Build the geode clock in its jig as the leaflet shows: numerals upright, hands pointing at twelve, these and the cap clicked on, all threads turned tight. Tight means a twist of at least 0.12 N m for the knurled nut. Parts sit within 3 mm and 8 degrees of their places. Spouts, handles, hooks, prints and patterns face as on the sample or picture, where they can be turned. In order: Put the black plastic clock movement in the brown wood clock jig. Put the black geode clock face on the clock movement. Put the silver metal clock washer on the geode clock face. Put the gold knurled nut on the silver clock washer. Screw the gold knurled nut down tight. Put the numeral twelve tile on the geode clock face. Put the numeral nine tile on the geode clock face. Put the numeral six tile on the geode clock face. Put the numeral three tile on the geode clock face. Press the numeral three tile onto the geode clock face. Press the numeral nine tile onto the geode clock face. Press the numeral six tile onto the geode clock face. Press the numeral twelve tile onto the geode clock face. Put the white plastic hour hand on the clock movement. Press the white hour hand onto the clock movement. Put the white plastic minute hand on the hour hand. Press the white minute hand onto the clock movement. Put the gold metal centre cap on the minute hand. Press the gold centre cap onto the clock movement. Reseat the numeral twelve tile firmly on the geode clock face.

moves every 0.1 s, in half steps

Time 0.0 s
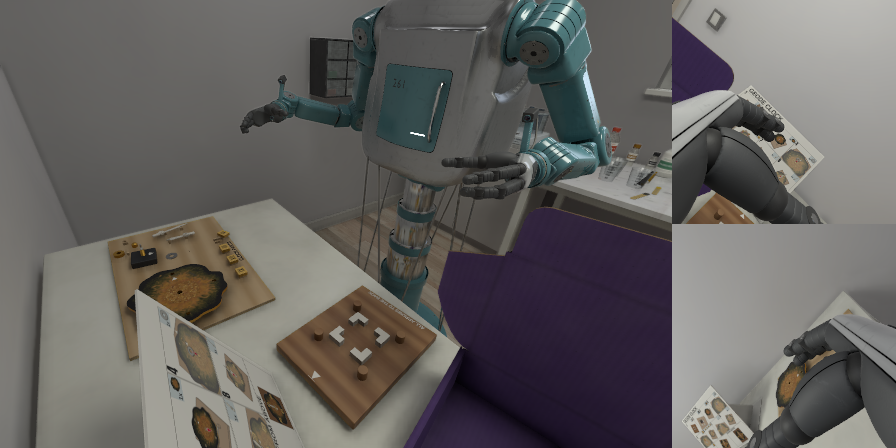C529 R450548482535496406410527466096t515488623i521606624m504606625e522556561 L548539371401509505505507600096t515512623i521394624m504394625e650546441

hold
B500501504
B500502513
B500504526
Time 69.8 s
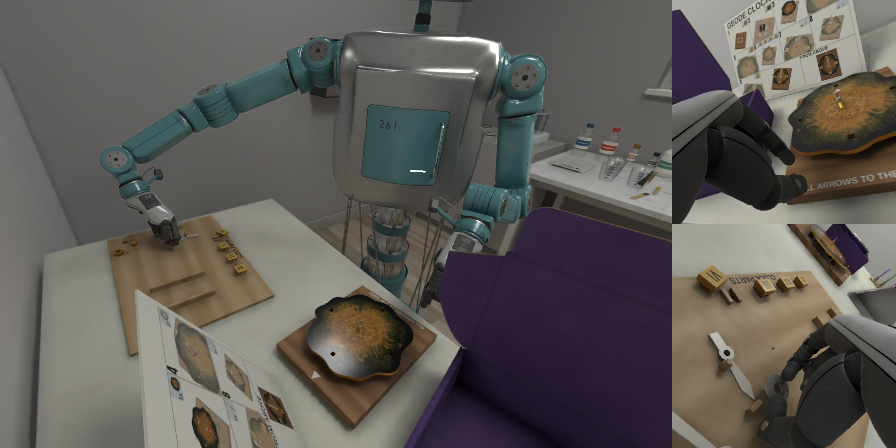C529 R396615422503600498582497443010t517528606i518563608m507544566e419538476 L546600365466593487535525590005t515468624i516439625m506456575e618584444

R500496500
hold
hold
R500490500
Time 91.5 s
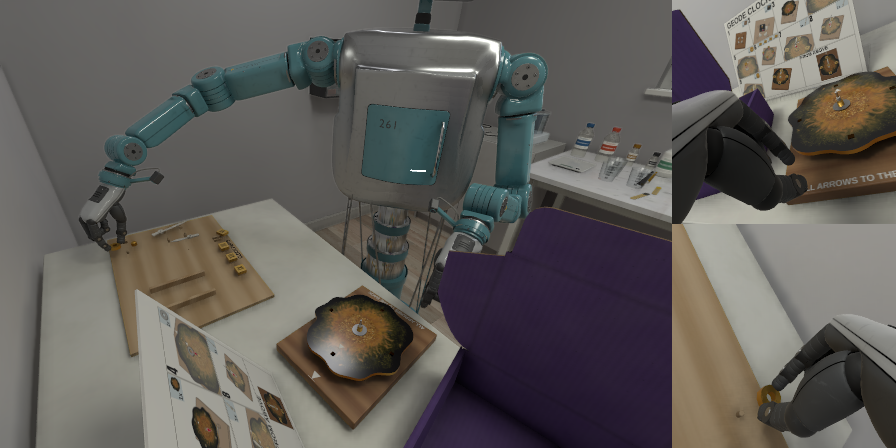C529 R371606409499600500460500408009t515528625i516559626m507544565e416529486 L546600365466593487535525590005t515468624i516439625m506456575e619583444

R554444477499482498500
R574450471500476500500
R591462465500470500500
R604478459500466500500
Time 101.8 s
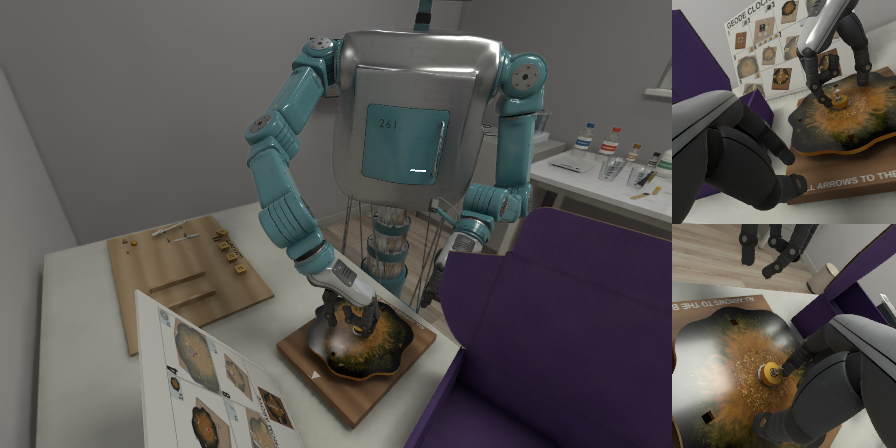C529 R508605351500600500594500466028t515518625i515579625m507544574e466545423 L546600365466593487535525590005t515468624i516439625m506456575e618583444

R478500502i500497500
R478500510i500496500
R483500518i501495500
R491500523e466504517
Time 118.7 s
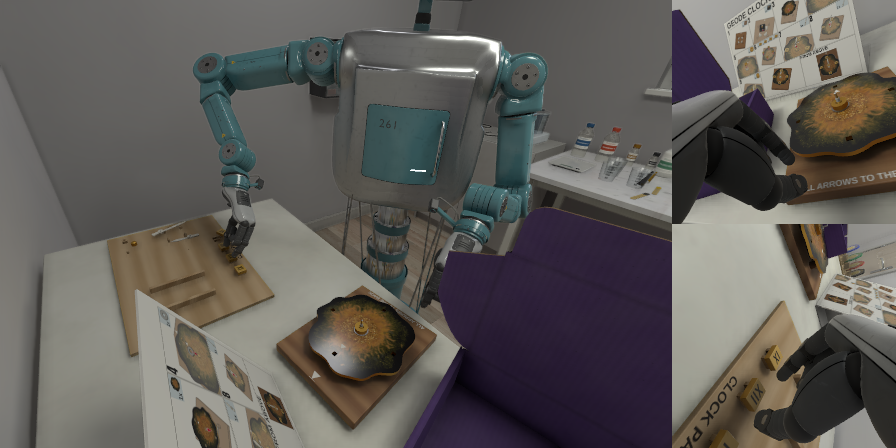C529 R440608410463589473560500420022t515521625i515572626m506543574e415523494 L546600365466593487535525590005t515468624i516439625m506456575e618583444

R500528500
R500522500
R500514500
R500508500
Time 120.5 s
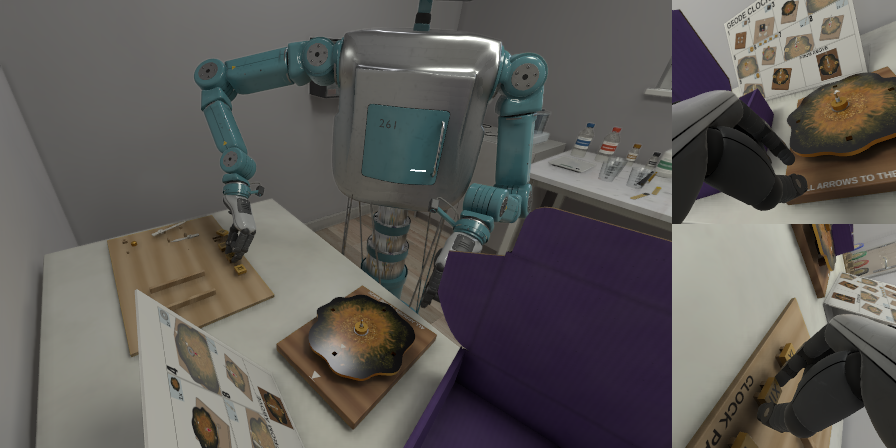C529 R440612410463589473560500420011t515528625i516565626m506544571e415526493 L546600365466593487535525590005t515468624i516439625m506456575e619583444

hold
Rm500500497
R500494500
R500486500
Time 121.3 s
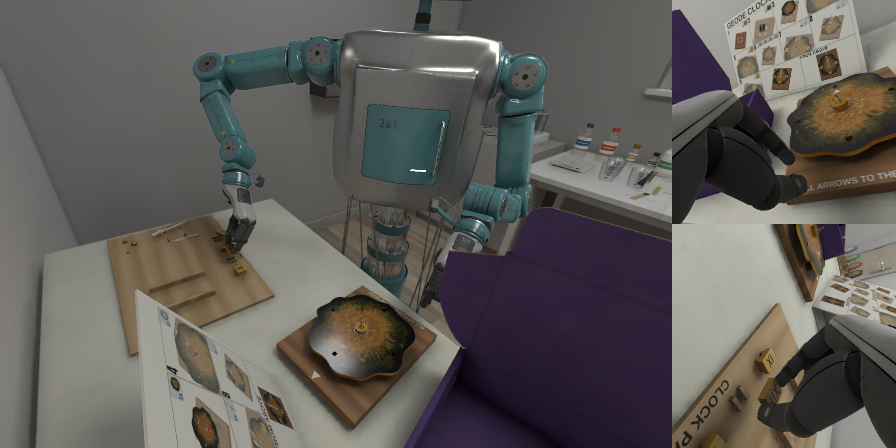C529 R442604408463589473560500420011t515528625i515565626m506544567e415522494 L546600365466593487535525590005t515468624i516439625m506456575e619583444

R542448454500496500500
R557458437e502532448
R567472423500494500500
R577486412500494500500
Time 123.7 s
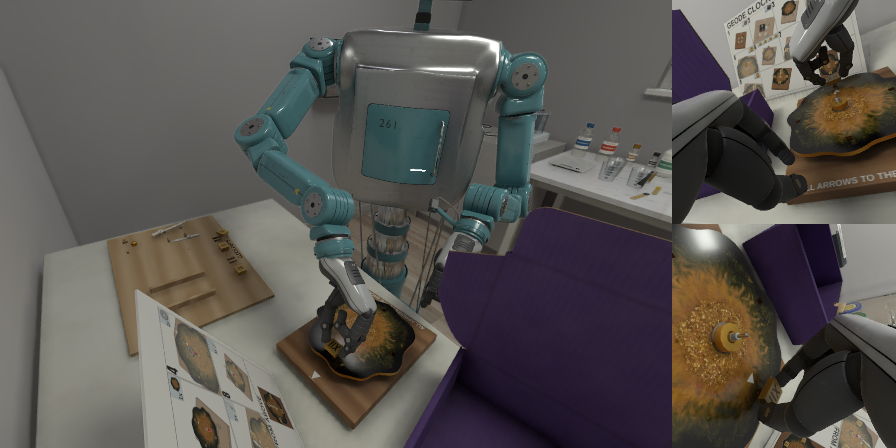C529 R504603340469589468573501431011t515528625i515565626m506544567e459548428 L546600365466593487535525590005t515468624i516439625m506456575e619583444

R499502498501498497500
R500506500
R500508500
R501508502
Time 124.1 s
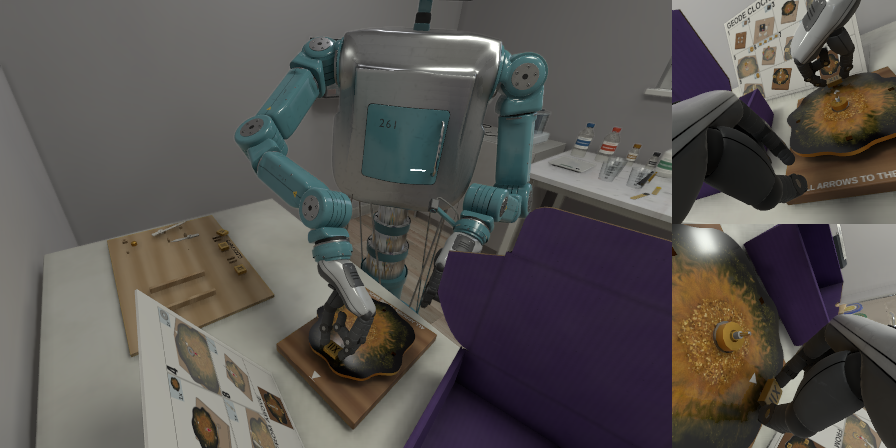C529 R504604339470590468573500432012t514527625i515564626m506544566e459548428 L546600365466593487535525590005t515468624i516439625m506456575e619583444

R500506500
R500504500
hold
hold
Rt502507499i501495499
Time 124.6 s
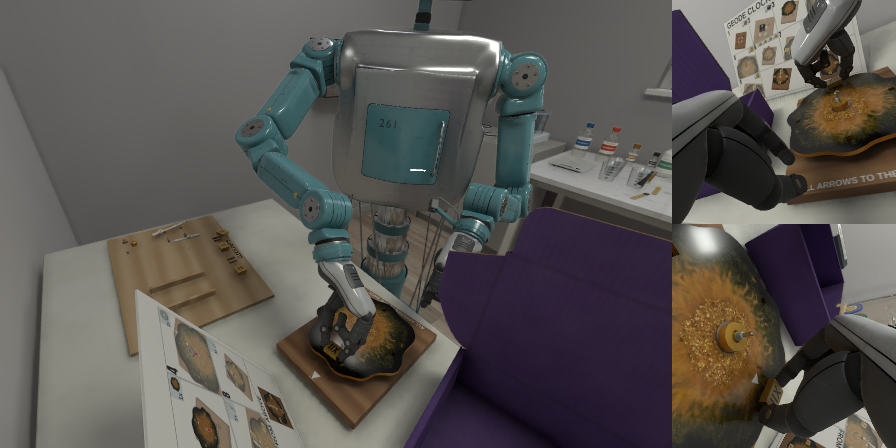C529 R504604339470590468573500432012t513527625i515564626m506544566e459549428 L546600365466593487535525590005t515468624i516439625m506456575e619583444

hold
hold
R499504498
hold
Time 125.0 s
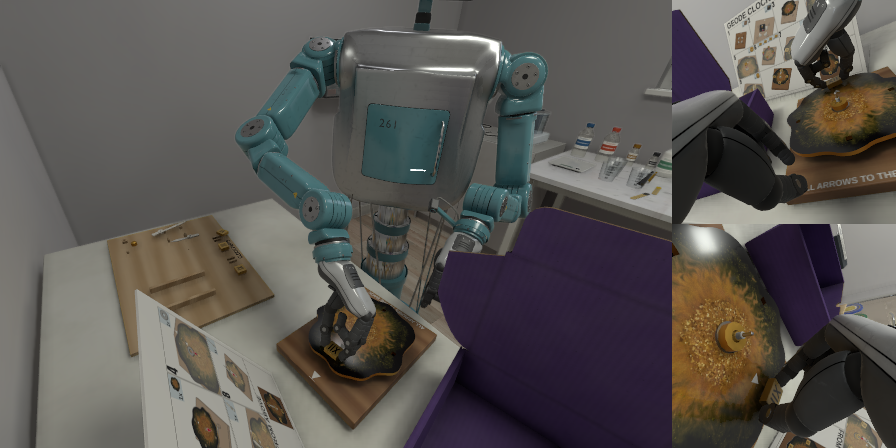C529 R504604339470590468573500432012t513527625i515564626m506544566e459549428 L546600365466593487535525590005t515468624i516439625m506456575e619583444

R500502500
hold
R498502501
hold
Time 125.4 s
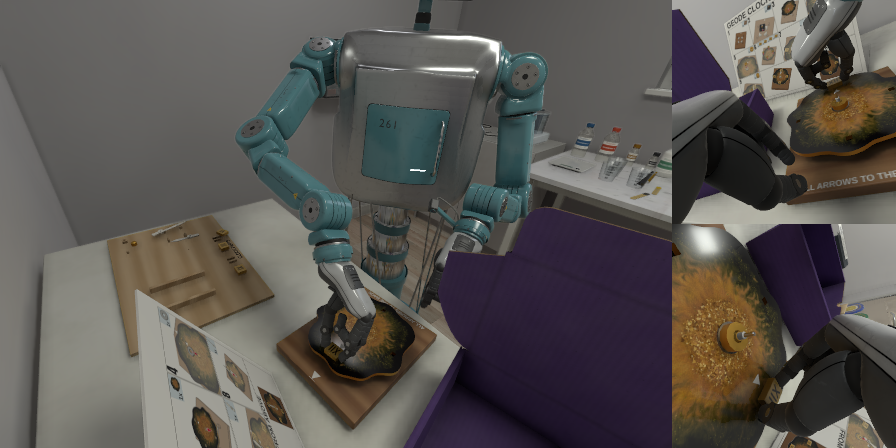C529 R504605339470590468573500432012t514527625i515564626m506544566e459549428 L546600365466593487535525590005t515468624i516439625m506456575e619583444

R498500501
hold
R499500498
hold
Rt502506498
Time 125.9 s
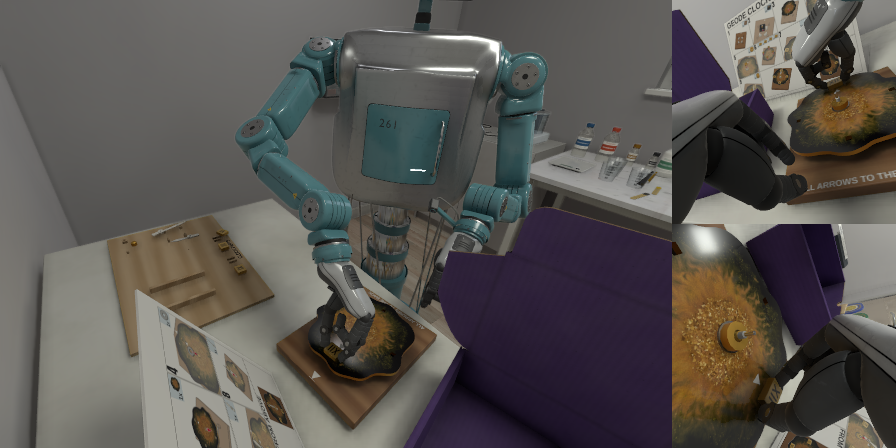C529 R503605339470590468573500432012t514527625i515564626m506544566e459549428 L546600365466593487535525590005t515468624i516439625m506456575e619583444

hold
hold
hold
hold
Rt500503499i500497499
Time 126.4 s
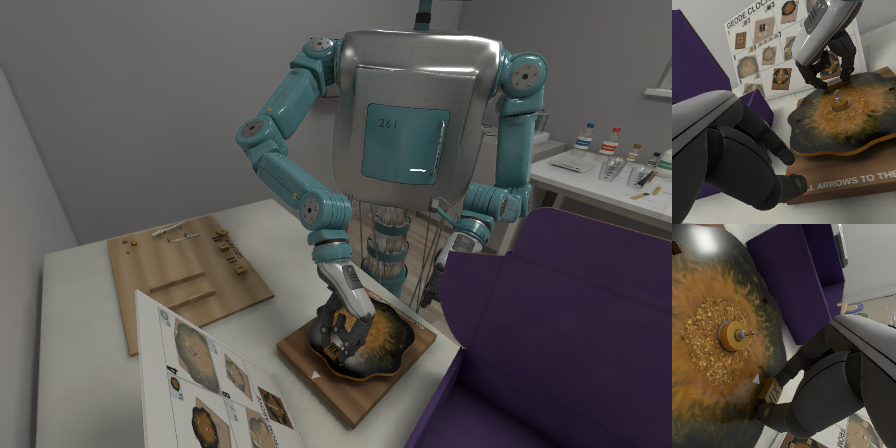C529 R503605339470590468573500432012t516527624i515564626m506544566e459549428 L546600365466593487535525590005t515468624i516439625m506456575e619583444

Rt499500500i500499500
Rt500499500i500501500
Rt500498500i500502500
Rt500498500i500502500
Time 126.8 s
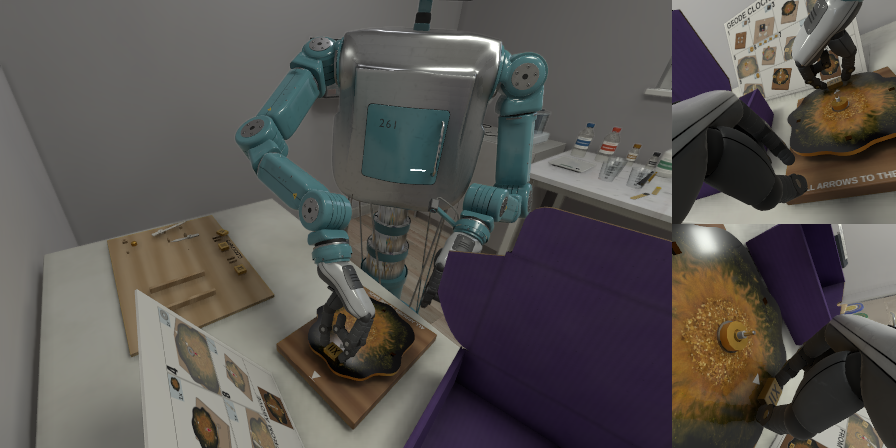C529 R503605339470590468573500432015t515525624i515566626m506544566e459549428 L546600365466593487535525590005t515468624i516439625m506456575e619583444

Rt500497500i500503500
Ri500504500m500500502
Rt500499500m500499503
Rm500498504
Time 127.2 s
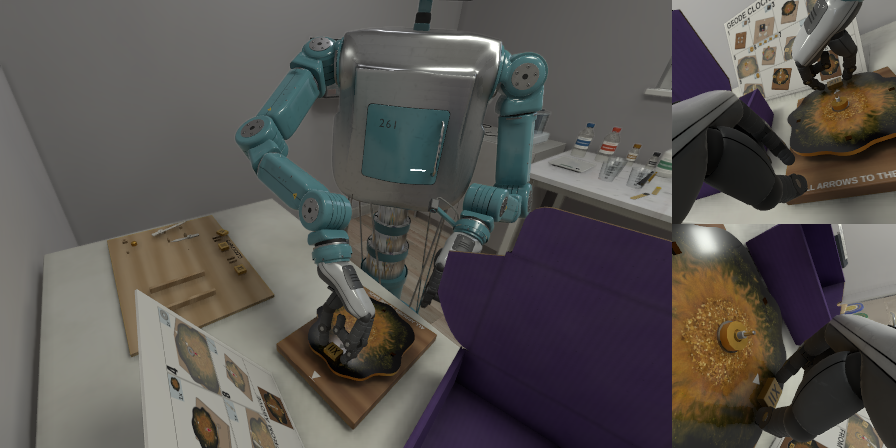C529 R503605339470590468573500432018t515523624i515570626m506543569e459549428 L546600365466593487535525590005t515468624i516439625m506456575e619583444

Rt500501500i500500499m500499504
Rm500500502
Rm500500502
R500494500m500500502
R500486500
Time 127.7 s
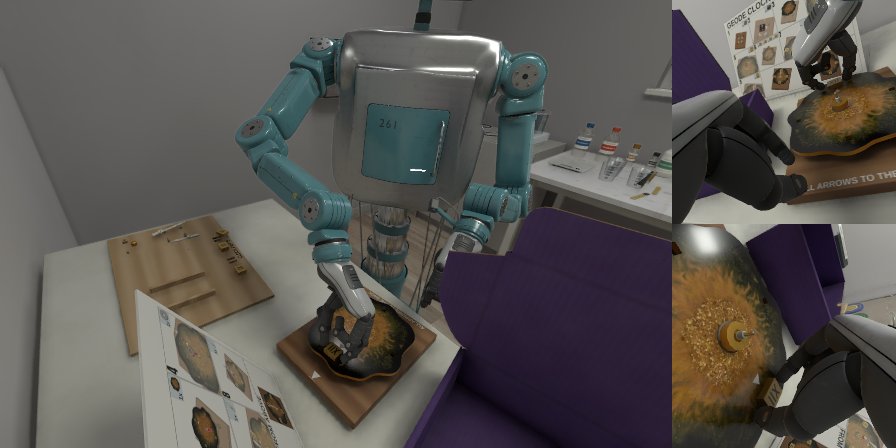C529 R503604339470590468573500432017t515524624i515570625m506542572e459549428 L546600365466593487535525590005t515468624i516439625m506456575e619583444

R498474501m500501502
R498464504501504497500
R490460511504510495500m500501501
R480462520507518493500
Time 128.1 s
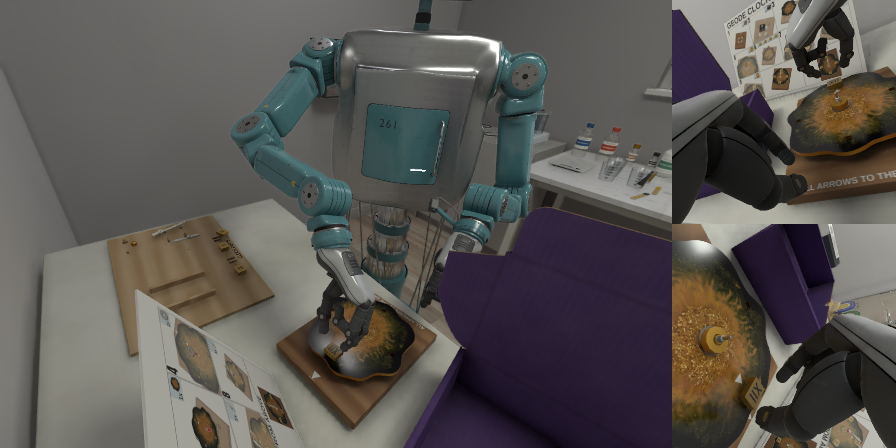C529 R502598341470591470571500429017t515524624i515570625m506543574e456547429 L546600365466593487535525590005t515468624i516439625m506456575e619583444

R466474532510530489500
R454486544512540482500e461502528
R444496553515548479500e453508538
R435498561514556474500e451514549
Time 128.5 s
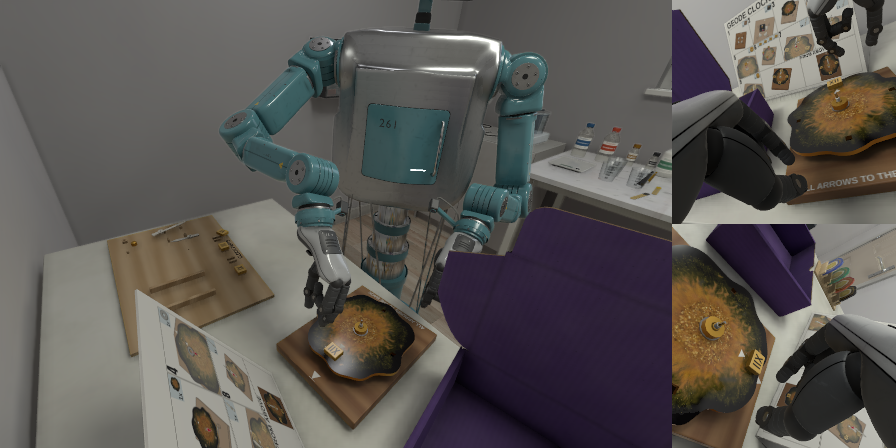C529 R493594350475596486549499413017t515524624i515570625m506543574e448547434 L546600365466593487535525590005t515468624i516439625m506456575e619583444

R433500565512558471500e450516559
R431500566509558470500
R429502567507560470500
R430502569503560467500
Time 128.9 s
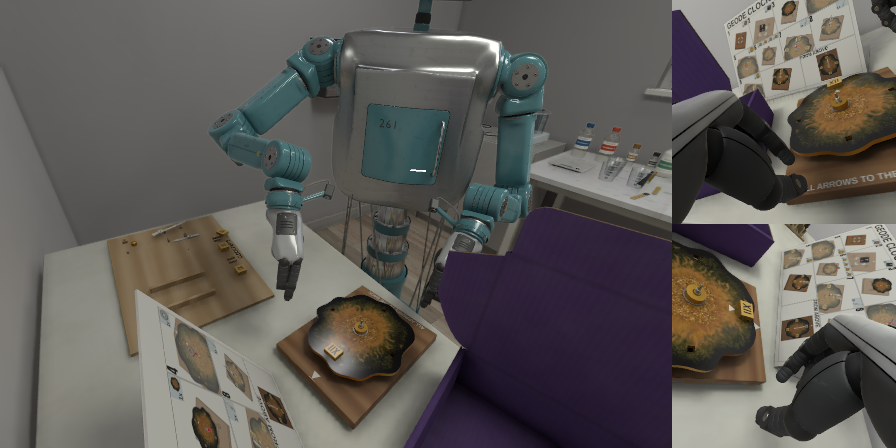C529 R479594365494600499507500400017t515524624i515570625m506543574e437551449 L546600365466593487535525590005t515468624i516439625m506456575e619583444

R430500569498560468500
R430500572495558470500
R431502573493558471500
R432502572489560472500
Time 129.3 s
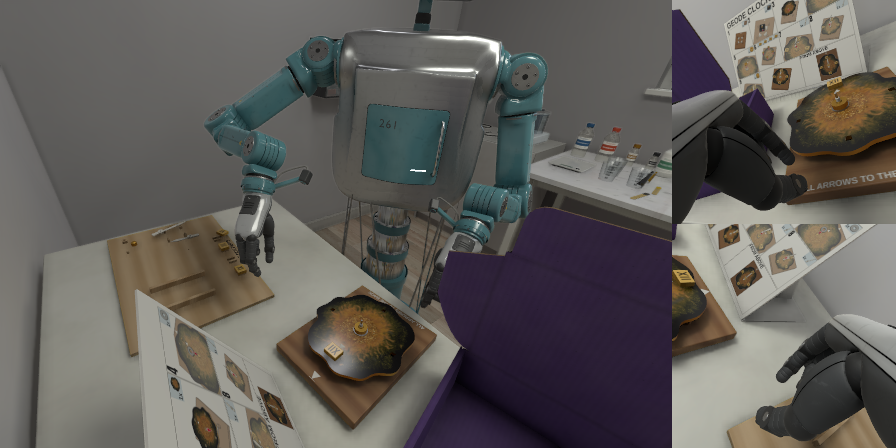C529 R465594380516598493464500407017t515524624i515570625m506543574e427551469 L546600365466593487535525590005t515468624i516439625m506456575e619583444

R434504571485558474500e465470597
R437506569484554475500
R445512559484548479500
R457520547487540484500
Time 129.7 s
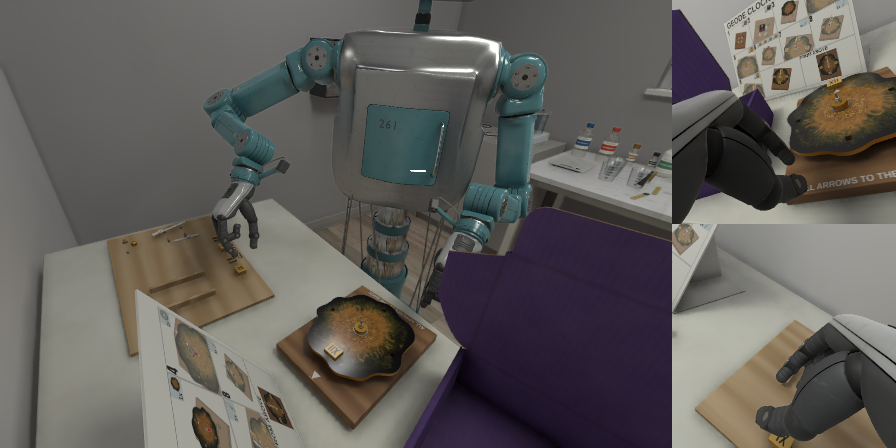C529 R452595394527592473430500428017t515524624i515570625m506543574e421543489 L546600365466593487535525590005t515468624i516439625m506456575e619584444

R470530534491530489500
R481534522494518494500
R489532512496510498500
R496524505
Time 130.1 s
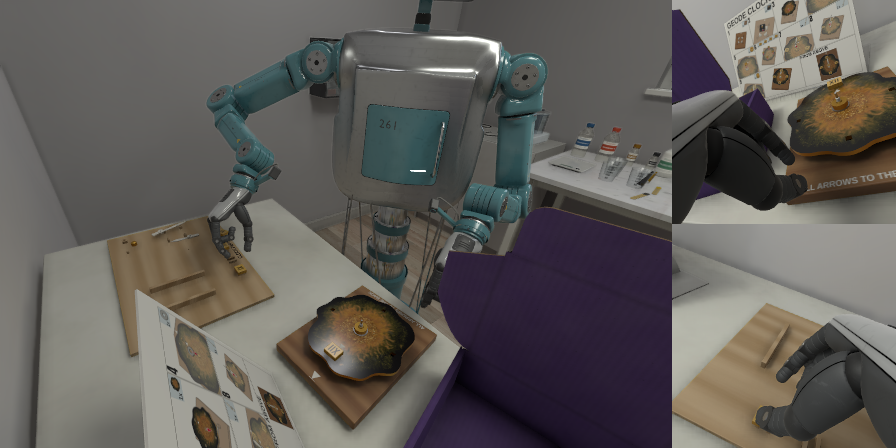C529 R447601399527589464420500440017t515524624i515570625m506543574e421543495 L546600365466593487535525590005t515468624i516439625m506456575e619584444

R501516502
hold
hold
hold
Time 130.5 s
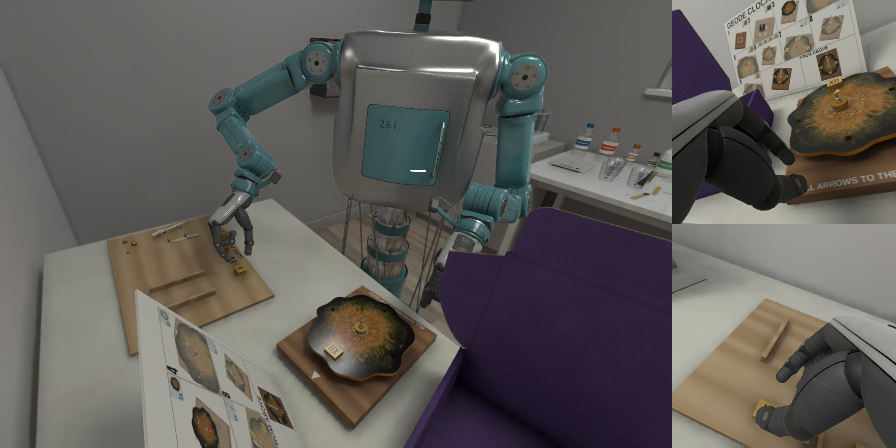C529 R447603399527589464420500440017t515524624i515570625m506543574e422544495 L546600365466593487535525590005t515468624i516439625m506456575e619584444

R500504500
R500512500
R500520500
R500524500
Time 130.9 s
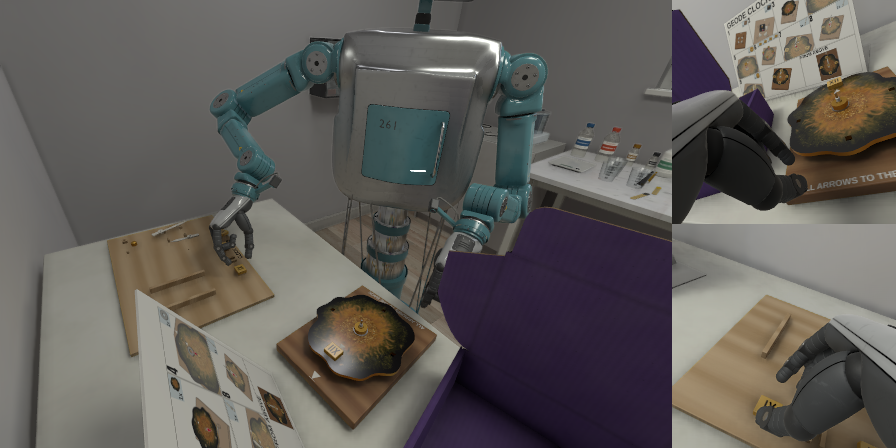C529 R447606399527589464420500440017t515524624i515570625m506543574e423546495 L546600365466593487535525590005t515468624i516439625m506456575e618584444

R502526499
R502528499
R500522500
R500516500
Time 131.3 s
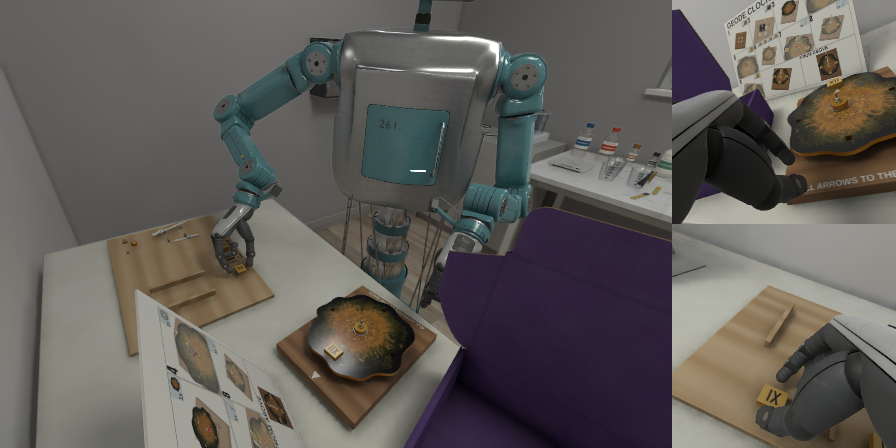C529 R448612399527589464420500440017t515524624i515570625m506543574e425549495 L546600365466593487535525590005t515468624i516439625m506456575e618584444

hold
R500502500
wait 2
Rt500505500i500497500
hold
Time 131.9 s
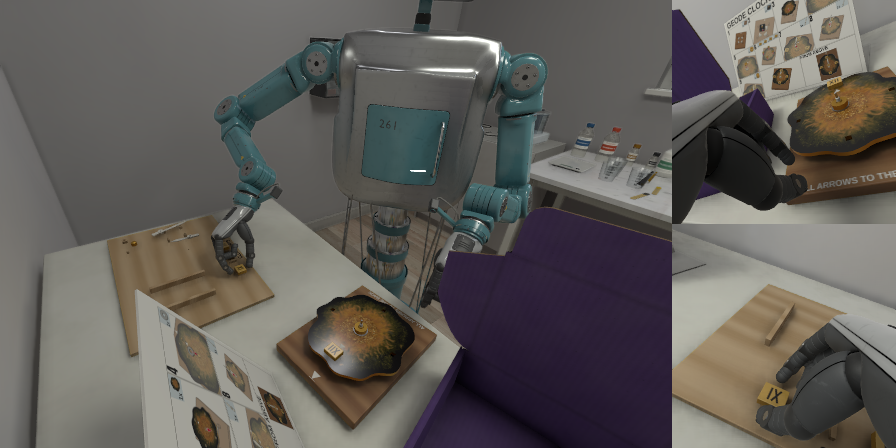C529 R448612399527589464420500440015t515526624i516569625m506543574e425550495 L546600365466593487535525590005t515468624i516439625m506456575e619584444

Ri500497500
Rt500504500i500497500
Rt500504500i500497500
Ri500497500
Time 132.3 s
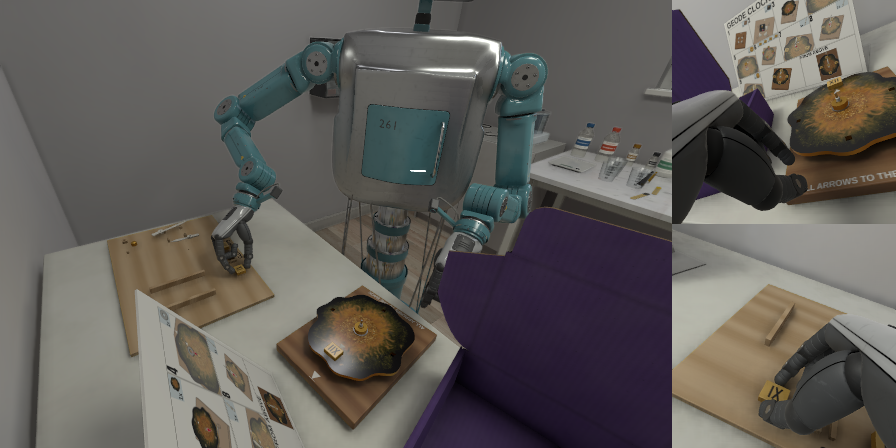C529 R448612399527589464420500440008t516531624i516566625m506543574e425550495 L546600365466593487535525590005t515468624i516439625m506456575e619584444

Rt500504500i500496500
Rt499500500i499500500
Rt500504499i500497499m500500499
Ri500496499m500500497
Rt501506499i501495499
Rt500505499m500500497
Rm500500497
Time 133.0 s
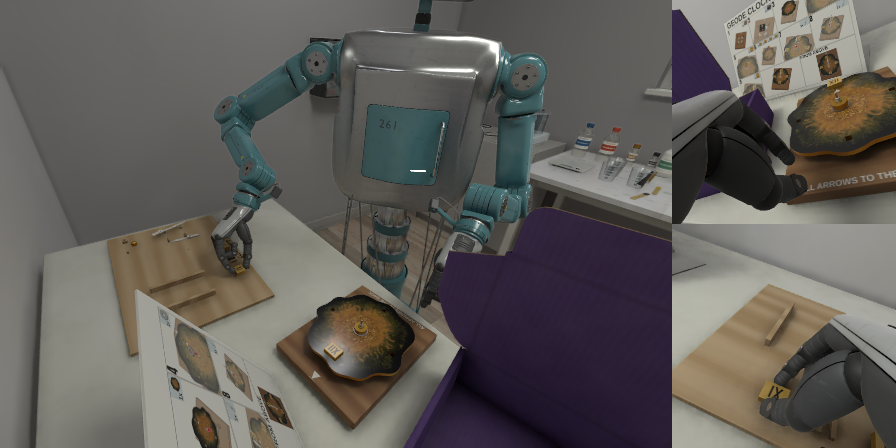C529 R448612399527589464420500440006t515533625i516564625m506543571e425550495 L546600365466593487535525590005t515468624i516439625m506456575e619584444

Rm500500497
Rm500500497
R500496500
R500488500
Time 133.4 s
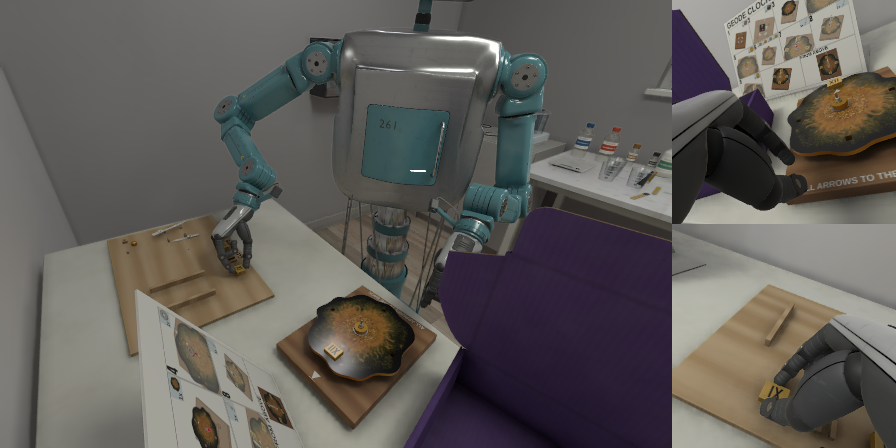C529 R448612399527589464420500440006t515533625i516565625m506543567e425550495 L546600365466593487535525590005t515468624i516439625m506456575e619584444

R502474499
R503460498500498500500e487474494
R512450490e487478487
R525446479500498500500
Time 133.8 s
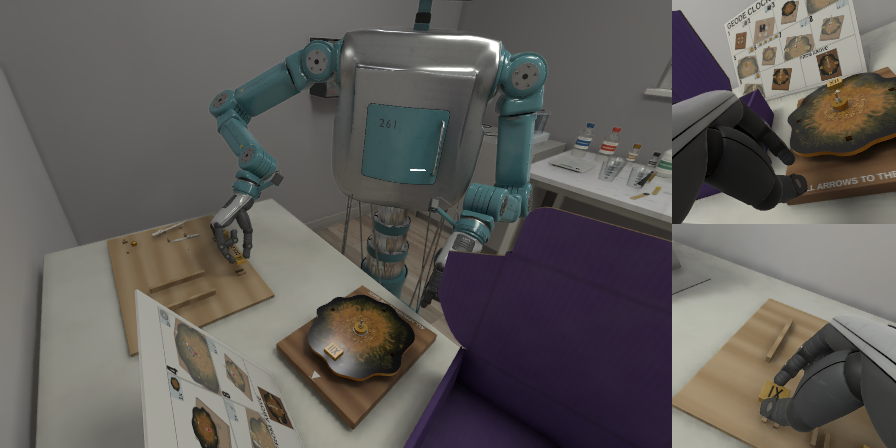C529 R450603397527589464420500440006t515533625i516565625m506543567e423546494 L546600365466593487535525590005t515468624i516439625m506456575e619583444

R543450467500498500500
R558456458500496500500
R574470445500496500500
R585482436500494500500
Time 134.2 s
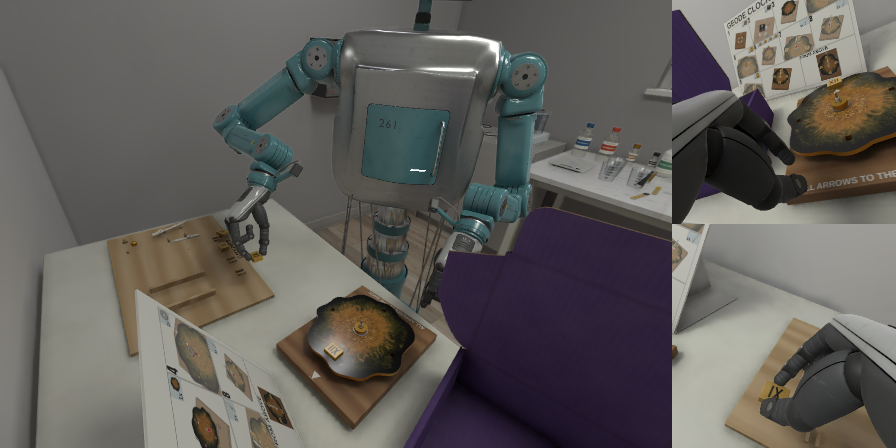C529 R463595387528589465422500438006t515533625i516565625m506543567e427554484 L546600365466593487535525590005t515468624i516439625m506456575e618583444

R593492430500494500500e560560409
R595498429500494500500e566548407
R596500428500494500500e573540410
R596500428500494500500e577528412
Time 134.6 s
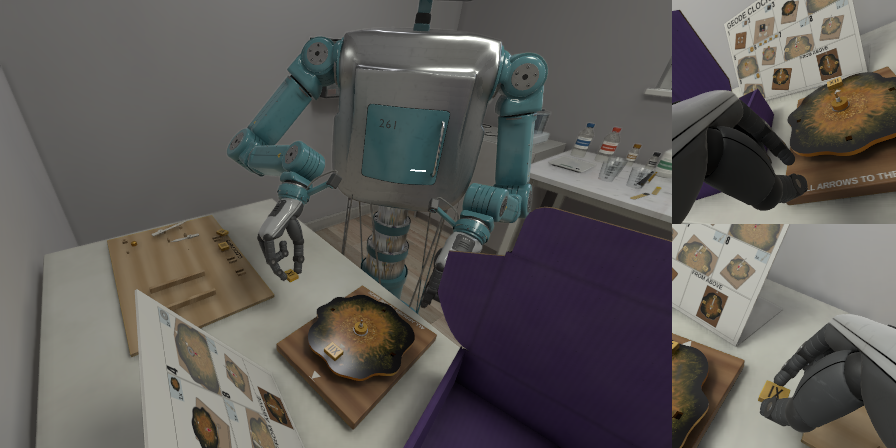C529 R483594372530589466425500434006t515533625i516565625m506543567e442565464 L546600365466593487535525590005t515468624i516439625m506456575e618583444

R595500429500496500500e579518416
R595498429500496500500e579510420
R595498429500494500500e580502425
R595500429498494501500e582492428
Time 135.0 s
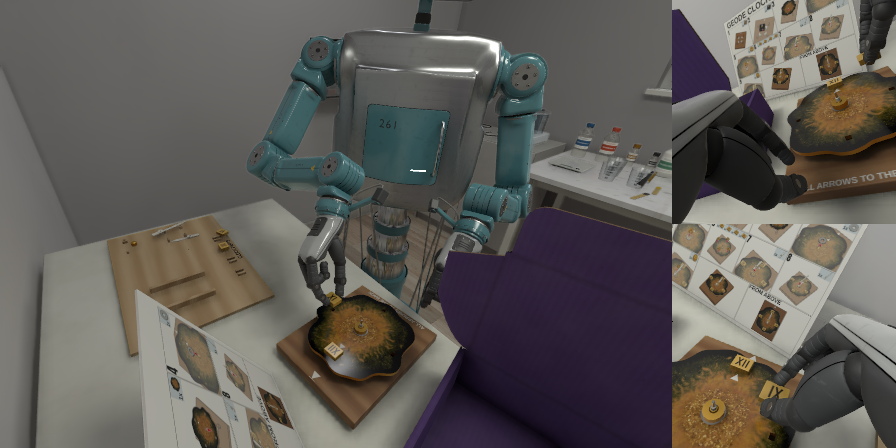C529 R504594357531590468427500431006t515533625i516565625m506543567e459567447 L546600365466593487535525590005t515468624i516439625m506456575e618583444

R592502433498494501500
R587502436500494500500
R574510445
R559518455499498498500
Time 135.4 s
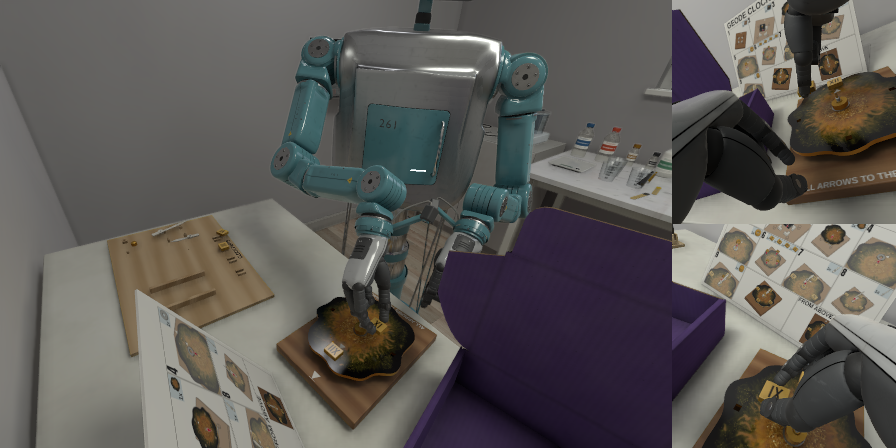C529 R522595344531590469430500429006t515533625i516565625m506543567e477564434 L546600365466593487535525590005t515468624i516439625m506456575e618583444

R541528468499498498500t501505499m500501499
R525530479
R512528490
R505522497
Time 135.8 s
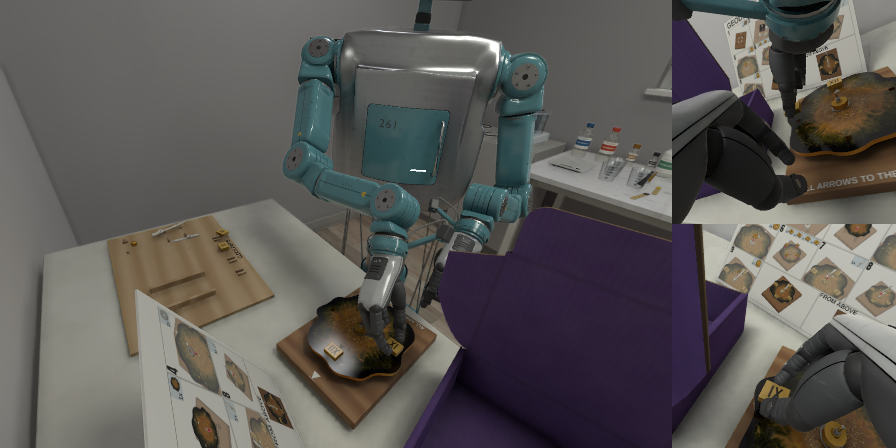C529 R527601340532590469430500428006t515533625i516565625m507544566e484562432 L546600365466593487535525590005t515468624i516439625m506456575e618583444

R500516500
hold
hold
R500500500500498500500
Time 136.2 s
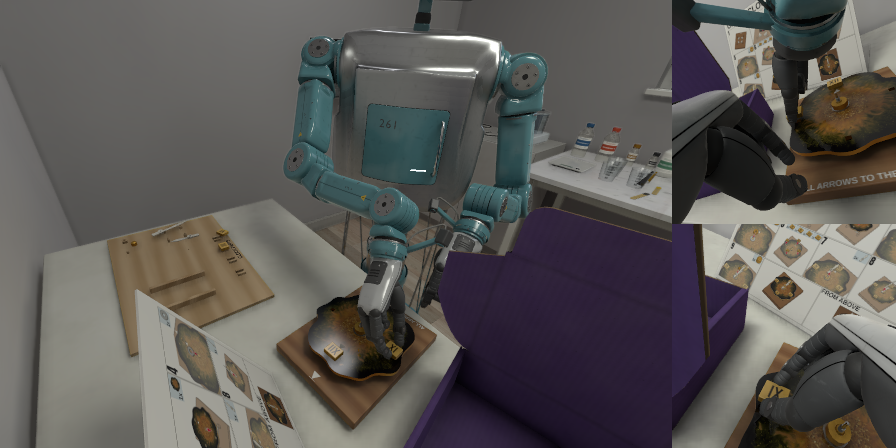C529 R527603340532590469430500428006t515533625i516565625m507544566e485563432 L546600365466593487535525590005t515468624i516439625m506456575e618583444

hold
hold
R501498502500502500500
R502500503
